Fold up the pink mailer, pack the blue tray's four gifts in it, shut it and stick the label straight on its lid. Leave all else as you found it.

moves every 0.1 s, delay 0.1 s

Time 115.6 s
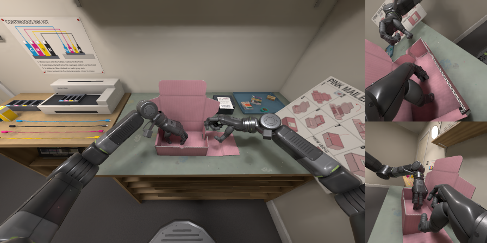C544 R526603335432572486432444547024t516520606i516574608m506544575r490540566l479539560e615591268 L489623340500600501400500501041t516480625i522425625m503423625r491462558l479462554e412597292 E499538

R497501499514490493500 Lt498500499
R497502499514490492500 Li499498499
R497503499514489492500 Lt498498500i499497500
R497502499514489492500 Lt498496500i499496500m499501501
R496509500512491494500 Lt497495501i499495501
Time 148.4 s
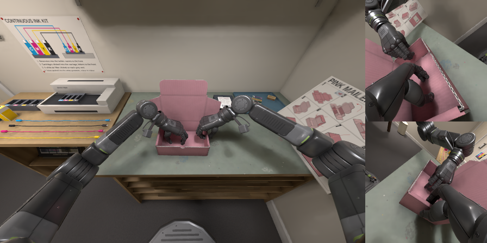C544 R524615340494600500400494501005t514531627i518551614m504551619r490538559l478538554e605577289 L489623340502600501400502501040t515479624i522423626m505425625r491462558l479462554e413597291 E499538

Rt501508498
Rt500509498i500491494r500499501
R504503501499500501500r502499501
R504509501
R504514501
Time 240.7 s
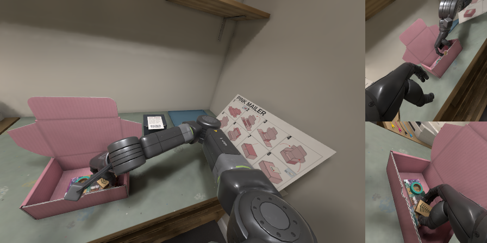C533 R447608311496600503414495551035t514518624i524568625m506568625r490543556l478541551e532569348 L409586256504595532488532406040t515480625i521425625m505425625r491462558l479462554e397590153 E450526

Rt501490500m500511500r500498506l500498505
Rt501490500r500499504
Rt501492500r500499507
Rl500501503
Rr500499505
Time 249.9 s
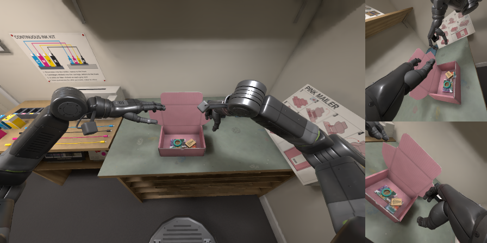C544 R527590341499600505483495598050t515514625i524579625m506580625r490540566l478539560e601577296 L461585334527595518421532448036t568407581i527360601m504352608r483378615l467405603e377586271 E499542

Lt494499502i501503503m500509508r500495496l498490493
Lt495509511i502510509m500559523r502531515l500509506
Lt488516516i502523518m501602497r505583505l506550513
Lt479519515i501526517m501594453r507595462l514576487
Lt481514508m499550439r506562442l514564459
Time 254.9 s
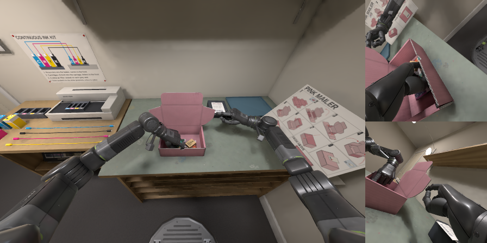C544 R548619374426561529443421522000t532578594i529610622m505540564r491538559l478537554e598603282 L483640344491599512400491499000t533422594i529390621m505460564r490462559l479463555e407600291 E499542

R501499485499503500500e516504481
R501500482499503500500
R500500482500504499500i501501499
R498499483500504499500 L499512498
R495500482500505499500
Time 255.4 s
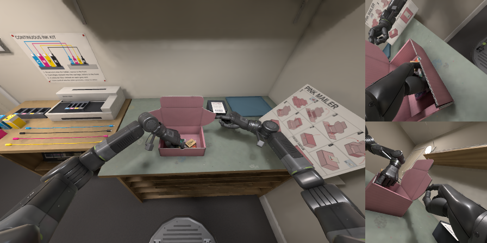C544 R547619366429563532443422526000t532578594i528609622m505540564r491538559l478537554e604605272 L483640344492599512400492499000t533422594i529391621m505460564r490462559l479463555e406600291 E499542

R493499482500506499500 Li499500500
R489499481500506499500
R485499482499506499500i502502499
R482498484499507499500i503502499
R479497487499507499500e510495487 Li500499500
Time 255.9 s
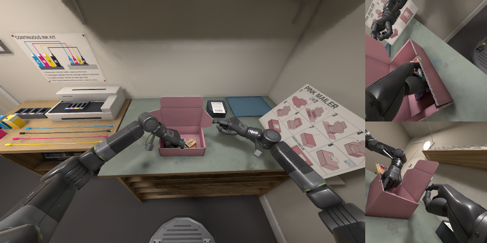C544 R542619357435565539445424534000t532578594i527608622m505540564r491538559l478537554e610607260 L483640344492599512400492499000t533422594i528391621m505460564r490462559l479463555e406600291 E499542

R476497490500507499500i503503499
R475498493500507498500i503503499
R474498497499507498500i503503499
R474497502499508499500
R476497506499507499500
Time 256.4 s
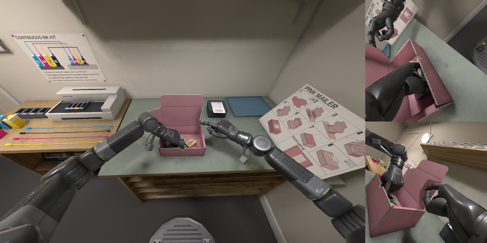C544 R530617353442567547448426542000t532578594i530610621m505540564r491538559l478537554e614604258 L483640344491599512400491499000t533422594i528390621m505460564r490462559l479463555e406600291 E499542

R479497509499507499500i501502500
R483498513499506499500e506459538
R486499515499506499500i500501500e499466535
R491502511499505499500i500502499
Ri499500500 Li501500501
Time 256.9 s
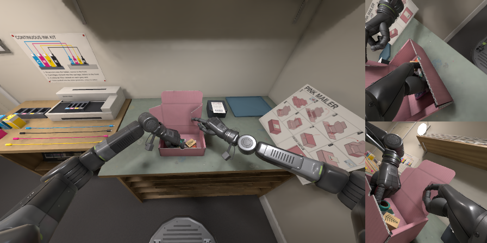C544 R520616358449568552453427549000t532578594i530611621m505540564r491538559l478537554e617587273 L483640344491599512400491499000t533422594i529390621m505460564r490462559l479463555e406600291 E499542

Ri499501500
R501500501i498500500
Ri498499500 L500512498i500502501
R499500504500501499500 Li500503501
R495501510499503499500 Li500504501
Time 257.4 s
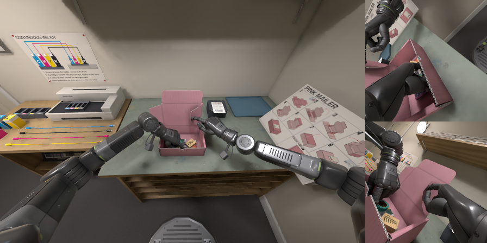C544 R520616359450568553453427550000t532578594i529611621m505540564r491538559l478537554e617585276 L483640344492599512400492499000t533422594i529390622m505460564r490462559l479463555e406600291 E499542

R493501515499504499500i499499500
R494502517499504499500 Li501502500
R497502514499503499500i499498501 Li501500499
R499501508499502500500 Li501498499
Li501499499
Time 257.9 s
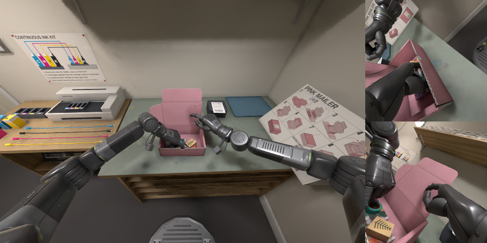C544 R518617365454569555455428553000t532578594i529610621m505540564r491538559l478537554e613582282 L483640344492599512400492499000t533422594i529390621m505460564r490462559l479463555e406600291 E499542

Li501500500
hold
hold
Li501501501
Li501502501
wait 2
R501500499
R503500493500498500500
R505500487500497500500 Li500502501
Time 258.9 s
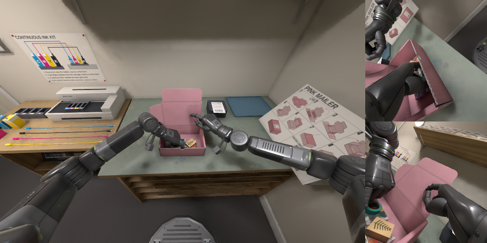C544 R518617364453569555455428553000t532578594i529610621m505540564r491538559l478537554e613582282 L483640344492599512400492499000t533422594i529389621m505460564r490462559l479463555e406600291 E499542

R508500483500495501500
R510499483501494501500i500499500 Li500503502
R512500485501494501500
R514500488501494501500
R516501492500494501500
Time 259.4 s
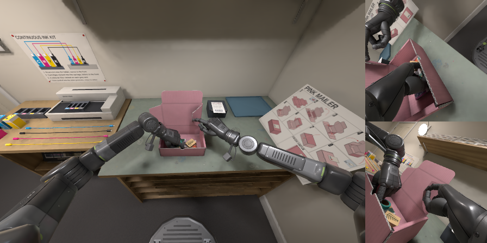C544 R522616356448568551451427547000t532578594i528608622m505540564r491538559l478537554e618587272 L483640344492599512400492499000t533422594i529390621m505460564r490462559l479463555e406600291 E499542

R518502494500494501500i500501500 Li501502501
R519502497501495501500
R520501499501495501500i500501500 Li501501500
R520501501501494501500e494511490
R519501503501494502500e495508495
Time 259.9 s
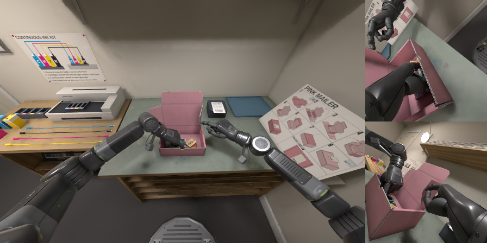C544 R532617353442567546448426541000t532578594i529610622m505540564r491538559l478537554e613605257 L483640344492599512400492499000t533422594i529389621m505460564r490462559l479463555e406600291 E499542

R518501505501494502500 Li501503501
R517501507500495501500 Li501504501
R521500511500496500500
R525500511500497499500
R518500499498495494500
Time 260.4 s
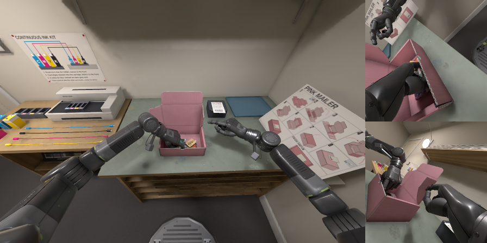C544 R542617356436565542445424535000t532578594i529610622m505540564r491538559l478537554e611608257 L483640344492599512400492499000t533422594i529390621m505460564r490462559l479463555e406600291 E499542

R508500484496493487500 Li500504502
R502500476495491484500 Li500505502
R500499475495491483500
R498499476494491483500 Li500504502
R496497477494491483500
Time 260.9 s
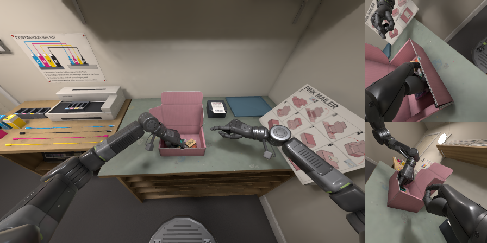C544 R545618346449581529425442531000t532578594i529610622m505540564r491538559l478537554e619597258 L483640344492599512400492499000t533422594i529390621m505460564r490462559l479463555e406600291 E499542

R494496478495491484500 Li501504502
R491494478495491484500
R489493478495491484500
R489493480495492485500
R493495488497495490500e500490511
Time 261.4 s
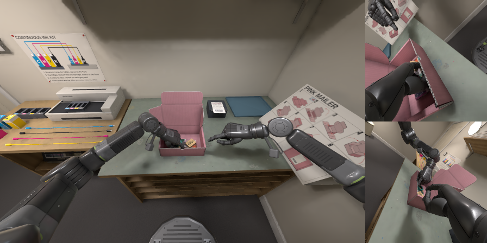C544 R542616334472595514407469521000t532578594i529610622m505540564r491538559l478537554e623586262 L483640344492599512400492499000t533422594i529390622m505460564r490462559l479463555e406600291 E499542

hold
hold
hold
hold
hold
hold
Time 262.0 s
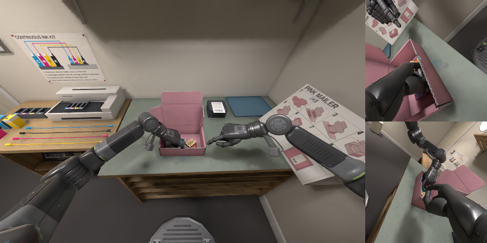C544 R541615331477597512405475519000t532578594i529610622m505540564r491538559l478537554e623583264 L483640344492599512400492499000t533422594i529390622m505460564r490462559l479463555e406600291 E499542

R500501502
hold
Li501504501
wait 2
L499498498
L500482498
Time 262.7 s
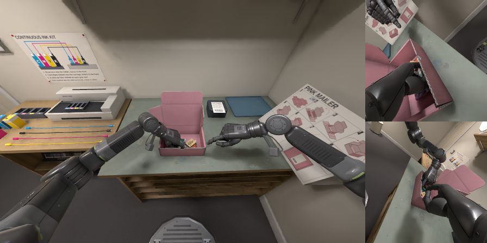C544 R541616332477597512405475519000t532578594i529610622m505540564r491538559l478537554e623583264 L483640344491599512400491499000t533422594i529390621m505460564r490462559l479463555e406600291 E499542

L501462499
L500448497i499498499
L495448488i499497499
L488455480500499500500i499497499
L474472479500496494500
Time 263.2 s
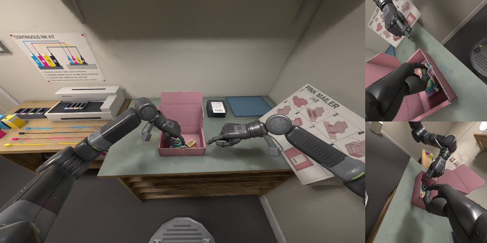C544 R541616331477597512405475519000t532578594i529610622m505540564r491538559l478537554e623583264 L482619340487598512401487499000t533422594i529391622m505460564r490462559l479463555e405593295 E499542

L462488483499493487500
R498499499 L454499487499492484500
L453502489499491483500
L454502490499491483500
R497499500500499498500 L455501493499491483500
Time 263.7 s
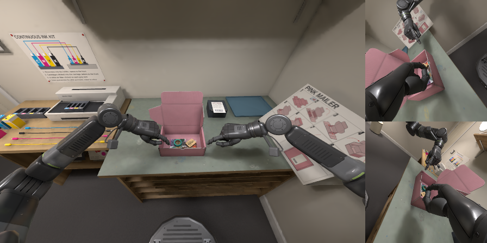C544 R541615331477597512405475519000t532578594i529610622m505540564r491538559l478537554e623583264 L463615333509599511402511486000t533422594i529391621m505460564r490462559l479463555e385593277 E499542

R483499503500496493500 L459496504501493483500
R466498507500493488500 L463492516503495482500
R457497509501492485500 L468491527503496482500
R456497510501492484500 L472494534503496482500e506510499
R457497509501492483500 L479501538504496481500e515516508
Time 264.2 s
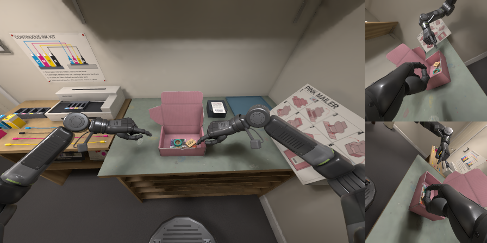C544 R528615334493599511401492510000t532578594i529610622m505540564r491538559l478537554e614586278 L445611340539591517412542477000t533422594i529391621m505460564r490462559l479463555e375593260 E499542

R460499509501492484500 L483508539504496482500
R466508514501494488500 L486513540504496482500
R475519519501496493500 L487513541505496482500
R486529516500498497500 L487513541505496482500
R495534510 L490512540504496484500
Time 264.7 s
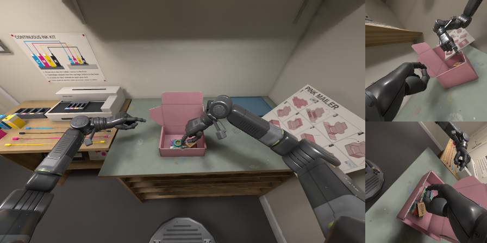C544 R512620342514598512401514499000t532578594i529610622m505540564r491538559l478537554e593586298 L437616361565571527433570476000t533422594i529391621m505460564r490462559l479463555e387604268 E499542

R500537503 L504508532503498490500
R501534501 L519502523
R501527499 L528499510
R501520499 L528499499
R500518498 L518499495
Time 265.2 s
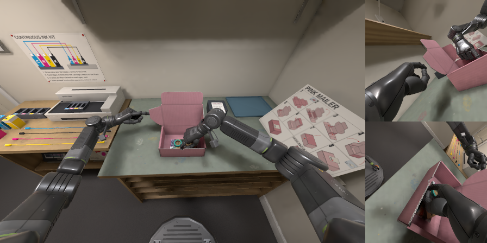C544 R511638344514598512401514499000t532578594i529610622m505540564r491538559l478537554e589593295 L443619374573562530443579477000t533422594i529391621m505460564r490462559l479463555e400605281 E499542

R500517499 L507498498500499500500
R501515499
R502515499
hold
hold
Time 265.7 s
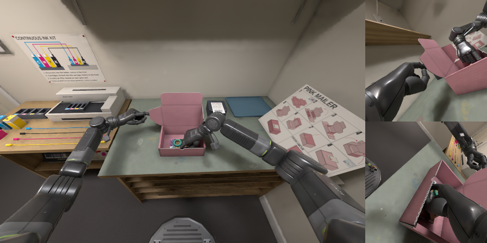C544 R510640345509599512400509498000t532578594i529610621m505540564r491538559l478537554e589595295 L446619374572562531443579476000t533422594i528391621m505460564r490462559l479463555e401607281 E499542

hold
hold
L499499493e492502492
L499499487500499500500
L499499483500498500500
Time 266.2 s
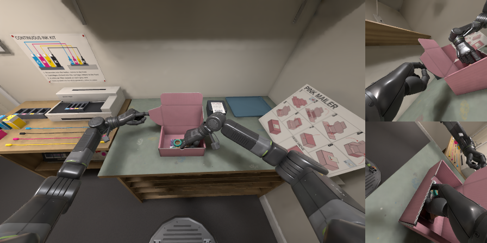C544 R510640345508599512400508498000t532578594i529610621m505540564r491538559l478537554e589595294 L446618372572562531443579476000t533422594i528391621m505460564r490462559l479463555e400607279 E499542

L499500482500497500500
L500500482499496500500i501499500
R500512498 L502501482499496501500
Ri498501500 L505500483500495501500
L508500483500494501500i502500500
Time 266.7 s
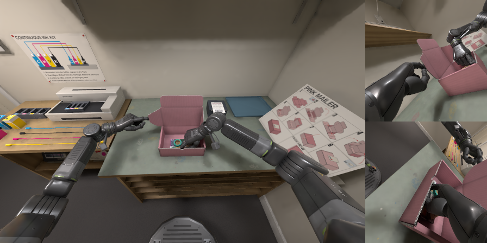C544 R510640345508599512400508498000t532578594i529610621m505540564r491538559l478537554e590595294 L446619363569563535444577471000t533422594i528389621m505460564r490462559l479463555e394611267 E499542

L512500482500494501500
L515499482499494501500e489502476
L519498485499493501500i503499499
L522498487499493502500
L524498491500493502500
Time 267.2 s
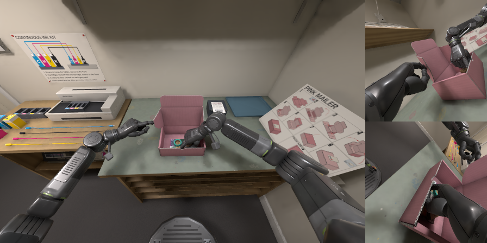C544 R510640345508599512400508498000t532578594i529610622m505540564r491538559l478537554e590595295 L453618354563565543446576463000t533422594i528392622m505460564r490462559l479463555e389613255 E499542

Ri499501499 L525498494500493501500
L525498499499493501500
L525498503499493501500i502498499
Ri499500500 L523498507499493501500i502498499
Ri499499501 L520498510499493501500
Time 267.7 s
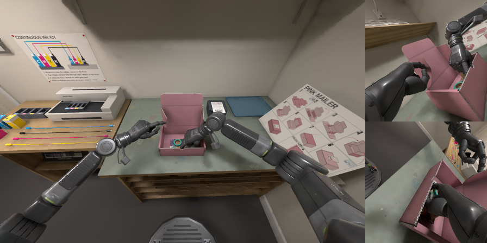C544 R510640345508599512400508498000t532578594i528610621m505540564r491538559l478537554e590595295 L466617353555567550450574455000t533422594i530390621m505460564r490462559l479463555e386611254 E499542

L517497513499494501500i501499500
L516498516499494501500i500499500
L513500518499493501500
L509502518499493501500
L506502517499494501500i499499500
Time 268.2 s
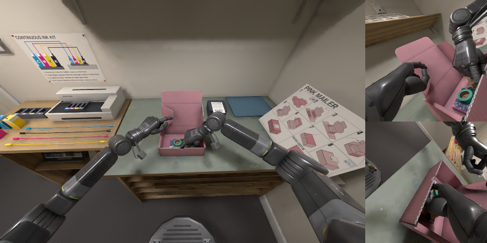C544 R510640345508599512400508498000t532578594i528610621m505540564r491538559l478537554e589595295 L474616360548569555455573449000t533422594i530390621m505460564r490462559l479463555e393615260 E499542

Ri500499501 L503502516499496501500
L501501511
Li499500500
Li499500500
hold
Li499501500
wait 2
Li498501501
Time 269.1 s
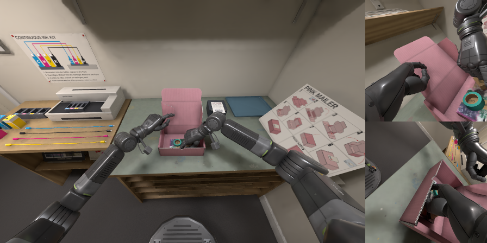C544 R510640345508599512400508498000t532578594i528611621m505540564r491538559l478537554e589595295 L475617365545569556456572446000t533422594i529389621m505460564r490462559l479463555e401619263 E499542

Ri500498501
L499501501
Ri501497501 L497500496500501500500
L495500489500502500500
L493500485500504499500i499500500
L491500483500505499500
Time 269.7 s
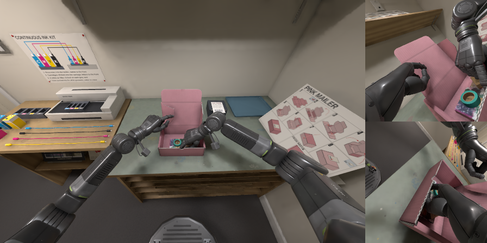C544 R510640345508599512400508498000t532578594i529611621m505540564r491538559l478537554e589595294 L474616361546569556455572447000t533422594i528390622m505460564r490462559l479463555e398618261 E499542

L488500484501506499500i500500499
L486501486501507499500e467470497
L483501491500507499500e475477496
Ri500497502 L482501493500506499500i501500500e490494490
L481502495500506499500i501501501
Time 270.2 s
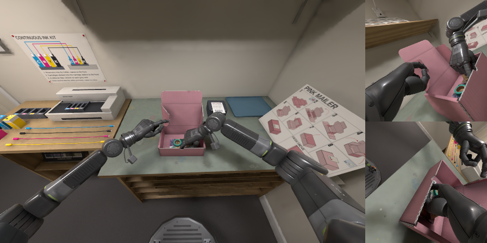C544 R510640345508599512400508499000t532578594i529610621m505540564r491538559l478537554e589595295 L467617354553568551451574454000t533422594i528390621m505460564r490462559l479463555e384607258 E499542

L481501497501507499500
Ri500496501 L481501500501507499500i500500501
L481502502501506499500
L482502504500505499500
Ri500497501 L483501506500505499500i500500499
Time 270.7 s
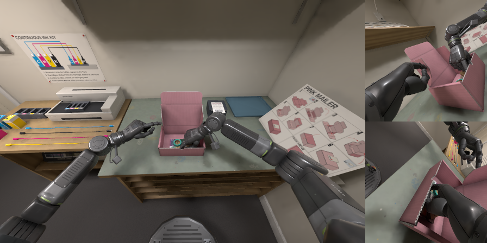C544 R510640345508599512400508499000t532578594i529610621m505540564r491538559l478537554e589595295 L458618353560566546447575461000t533422594i529390622m505460564r490462559l479463555e386611253 E499542

Ri500497501 L479500510500504499500
L474499512
L478491504498496502500
L487480493496490506500e467470488
L492473486494487508500
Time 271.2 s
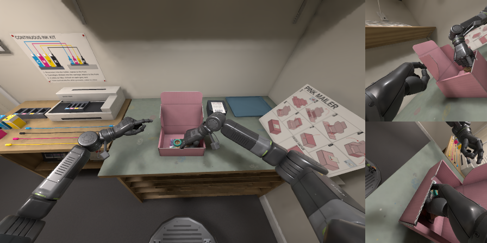C544 R510640345508599512400508498000t532578594i529610621m505540564r491538559l478537554e590595294 L447615355559567545447574460000t533422594i529390621m505460564r490462559l479463555e386611253 E499542

L494472485494487507500
L496481490497491503500
Ri500496501
hold
hold
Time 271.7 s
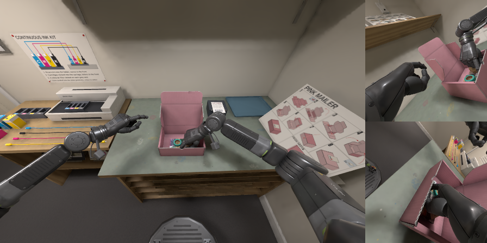C544 R510640345508599512400508499000t532578594i529610621m505540564r491538559l478537554e590595295 L444606350547574548448567447000t533422594i529390621m505460564r490462559l479463555e370590249 E499542

Ri500495502
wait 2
L501500502
L502501502
Ri500495502
hold
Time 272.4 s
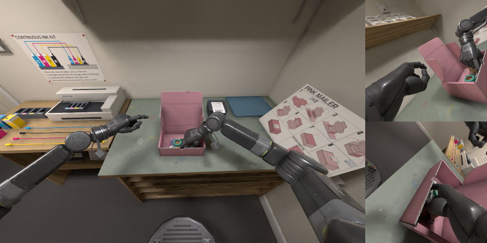C544 R510640345508599512400508498000t532578594i529610621m505540564r491538559l478537554e590595295 L445606350547574548448567447000t533422594i529390621m505460564r490462559l479463555e370591249 E499542

hold
Lt500501502
Lt499513515i496501501m500499501
Ri500495503 L500500501t494539529i491502502m501499505r500500502
Lt489566529i489504503m501499506r500499503l500499502
Ri500496502 Lt487567516i492504502m501498508r500498506
Ri500495502 Lt487554501i495503501l501500502
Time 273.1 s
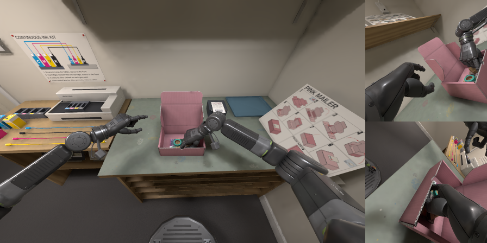C544 R510640345508599512400508498000t532578594i529609622m505540564r491538559l478537554e590595295 L445606350547574548448567447030t526470626i519392623m506459569r491462561l478462556e370591249 E499542

Ri500494502 Lt491531496m500498504r500498504l501499503
Lr500499501
Lr499499501l500499502
L501495501498499501500t500491501i500505501e494486504
L501484501496496502500t500485502i499510502r500500501e487465508
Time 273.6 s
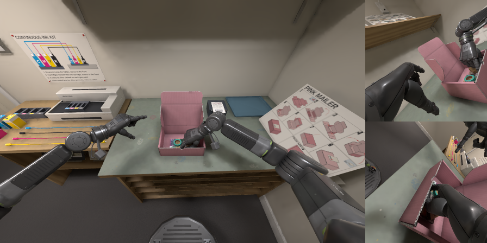C544 R510640345508599512400508498000t532578594i529609622m505540564r491538559l478537554e590595295 L445606350547574548448567447071t515512623i516394624m506457574r490460566l479461559e370591249 E499542

Ri500494501 L501475500496494502500t500485499i499512501e486458509
L501470499495493502500t500489494i500514495e491471505
Ri500496501 L502465499493491502500t500490487i500512491e498488506
Ri500497501 L502458501492489503500t501490484i501511484
L503456502492488503500t501491488i501510487
